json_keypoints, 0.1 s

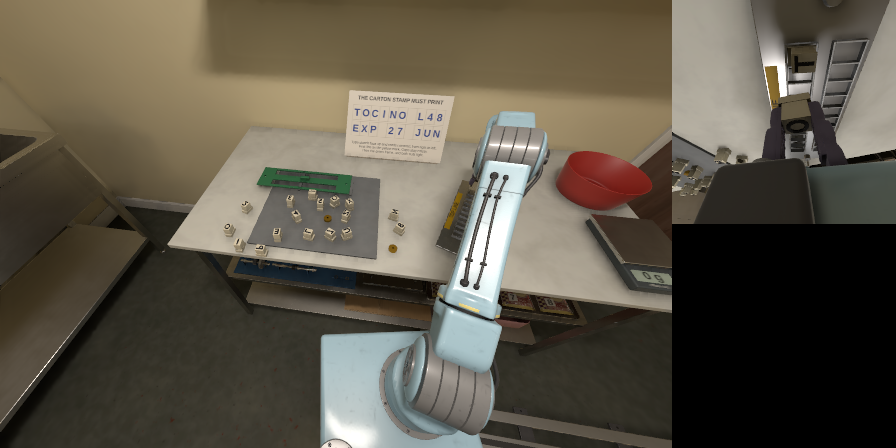R 638 -320 896, 0 1 -100, -41 -91 -1, 25. Base. Camera 16 182 1449, 63 -2 -78, -4 -100 0
{"arm": {"points": [638.0, -320.9, 1015.7, 647.0, -299.7, 895.8, 628.7, -340.3, 895.5]}, "base": [0.0, 0.0, 0.000]}

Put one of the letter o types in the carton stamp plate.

{"arm": {"points": [641.3, -335.0, 1007.6, 646.9, -325.5, 887.7, 636.8, -342.8, 887.6]}, "base": [0.0, -0.1, 0.000]}
